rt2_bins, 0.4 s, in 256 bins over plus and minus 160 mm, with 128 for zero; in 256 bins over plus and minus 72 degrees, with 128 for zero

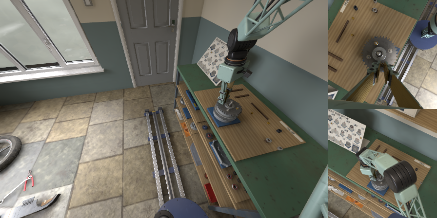R 619 446 147, 6 -16 -98, -99 7 -7, 13. Camera 25 272 647, 38 52 -77, 81 -59 0

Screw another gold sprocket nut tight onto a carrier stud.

0 128 128 128 128 128 128 227
